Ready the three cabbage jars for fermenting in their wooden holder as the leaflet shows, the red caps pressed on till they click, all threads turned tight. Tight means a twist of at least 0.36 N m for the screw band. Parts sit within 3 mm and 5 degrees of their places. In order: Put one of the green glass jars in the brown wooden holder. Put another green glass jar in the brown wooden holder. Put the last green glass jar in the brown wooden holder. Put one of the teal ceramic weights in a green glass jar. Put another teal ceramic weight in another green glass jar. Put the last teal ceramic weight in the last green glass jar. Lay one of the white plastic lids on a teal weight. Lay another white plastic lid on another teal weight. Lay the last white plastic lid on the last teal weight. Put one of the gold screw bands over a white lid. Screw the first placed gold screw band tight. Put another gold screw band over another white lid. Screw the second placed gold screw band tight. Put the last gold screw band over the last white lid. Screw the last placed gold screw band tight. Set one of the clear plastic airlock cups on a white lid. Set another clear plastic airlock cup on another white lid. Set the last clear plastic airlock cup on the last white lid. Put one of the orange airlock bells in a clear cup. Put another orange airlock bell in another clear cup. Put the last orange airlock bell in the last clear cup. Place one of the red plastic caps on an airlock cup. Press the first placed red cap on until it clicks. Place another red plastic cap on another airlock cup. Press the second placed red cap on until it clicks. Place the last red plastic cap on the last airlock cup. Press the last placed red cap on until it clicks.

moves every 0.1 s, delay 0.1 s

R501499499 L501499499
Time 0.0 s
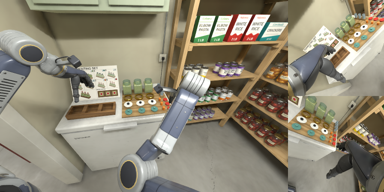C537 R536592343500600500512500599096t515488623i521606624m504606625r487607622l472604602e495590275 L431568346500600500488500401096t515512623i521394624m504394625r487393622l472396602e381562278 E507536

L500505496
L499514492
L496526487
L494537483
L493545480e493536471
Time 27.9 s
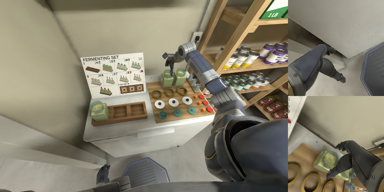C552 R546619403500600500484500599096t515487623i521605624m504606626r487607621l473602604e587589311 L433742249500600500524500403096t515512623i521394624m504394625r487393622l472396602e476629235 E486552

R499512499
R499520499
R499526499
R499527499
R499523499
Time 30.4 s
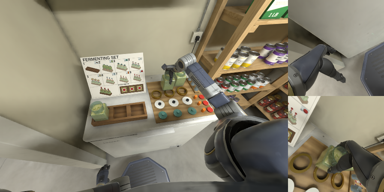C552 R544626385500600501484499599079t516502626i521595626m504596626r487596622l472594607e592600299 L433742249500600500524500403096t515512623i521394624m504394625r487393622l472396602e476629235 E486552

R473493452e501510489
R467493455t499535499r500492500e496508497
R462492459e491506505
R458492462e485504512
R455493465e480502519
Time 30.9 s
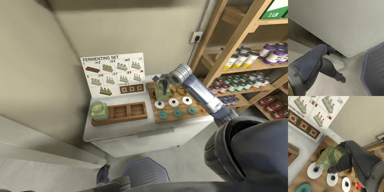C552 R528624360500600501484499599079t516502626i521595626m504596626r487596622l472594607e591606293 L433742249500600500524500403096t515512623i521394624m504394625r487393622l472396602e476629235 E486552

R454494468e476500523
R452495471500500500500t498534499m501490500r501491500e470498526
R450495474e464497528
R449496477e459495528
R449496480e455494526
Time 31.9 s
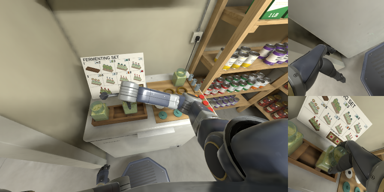C552 R475622335500600500484500599079t515501626i521595626m504596626r488596622l472594607e550602316 L433742249500600500524500403096t515512623i521394624m504394625r487393622l472396602e476629235 E486552

R468497492e471493502
R483497495e484496501
Re495498501
R501496499
hold
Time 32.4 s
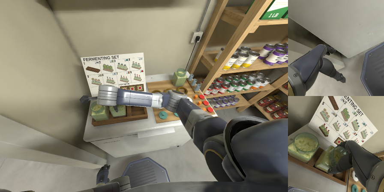C552 R460623331500600500484500599079t515501626i521594626m504595626r487595622l472594607e536599317 L433742249500600500524500403096t515512623i521394624m504394625r487393622l472396602e477629235 E486552

hold
R502496500496500503500
R504496501492500506500t501534499m500491499r501492500
R505499502492500506500
R505502503494500504500
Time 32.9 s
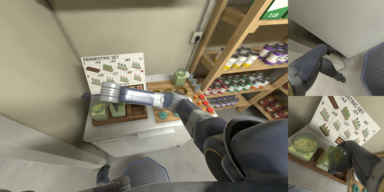C552 R460622332496600494484505599079t515501626i521594626m504595626r487595622l472594607e539601317 L433742249500600500524500403096t515512623i521394624m504394625r487393622l472396602e477629235 E486552

R505502505
R504501504501500500500
R501503499504500497500
R497506493507500495500
R495509491507500495500e491498500
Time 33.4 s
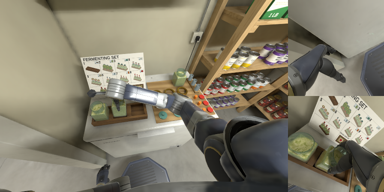C552 R462625333494599491484508598079t515501626i521594626m504595626r487595622l472594607e541603316 L433742249500600500524500403096t515512623i521394624m504394625r487393622l472396602e476629235 E486552

R496515491506501495500t500533500m500491500r500491500e493501498
R499518493e498505497
R501521493t502540498i499477500m500492499r500494500e502508496
R501521493500499498500
hold
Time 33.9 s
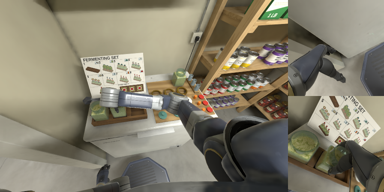C552 R459628333499600500486500599079t514500626i521594625m504595626r487595621l472594607e537602316 L433742249500600500524500403096t515512623i521394624m504394625r487393622l472396602e475629235 E486552

hold
hold
R502508491
R501498491
R501490492
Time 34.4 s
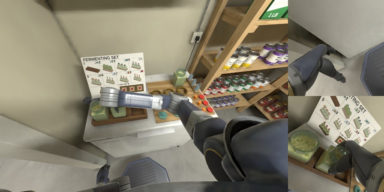C552 R460627333500600500485500599079t515501626i520595625m504595625r487596621l472595607e537602316 L433742249500600500524500403096t515512623i521394624m504394625r487393622l472396602e476629235 E486552

R501484494
R501484498
hold
hold
hold
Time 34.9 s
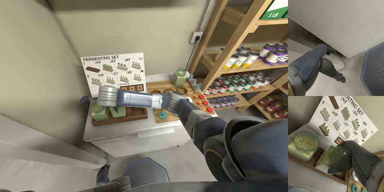C552 R460623331501600500485500599079t515501626i520594625m504595625r487595621l472595607e536600317 L433742249500600500524500403096t515512623i521394624m504394625r487393622l472396602e476628235 E486552

hold
R502496498498501504500
R503497497496501508500
R504500499495500508500t500540498i500477501m500492500e514507497
R504502503495500505500e513505498
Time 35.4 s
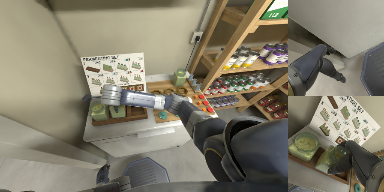C552 R460624331493600496485503599079t515501626i520594625m504595625r487595621l472595607e539602316 L433742249500600500524500403096t515512623i521394624m504394625r487393622l472396602e476628235 E486552

R506502507e510503499
R507501508501500500500e508501500
R503503502504500497500e501499501
R498506494507500495500
R495511490507500494500
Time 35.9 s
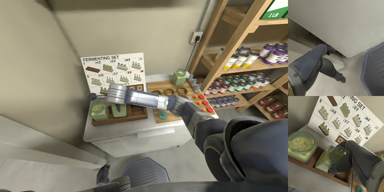C552 R462627333493600497485502599079t515500626i521594625m504595625r488595621l472595607e543604315 L433742249500600500524500403096t515512623i521394624m504394625r487393622l472396602e476629235 E486552

R496515489506500495500
R499515492503500496500
R501515493501500498500t503540499
hold
hold
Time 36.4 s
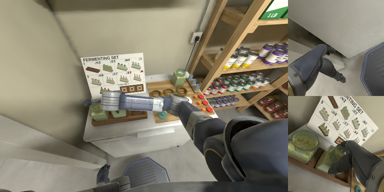C552 R459627332497600504486496599080t513500626i521594625m504595625r487595621l472595607e538603316 L433743249500600500524500403096t515512623i521394624m504394625r487393622l472396602e476629235 E486552

R501507494
R502499493
R501492494
R501486495
R501486498e498492504
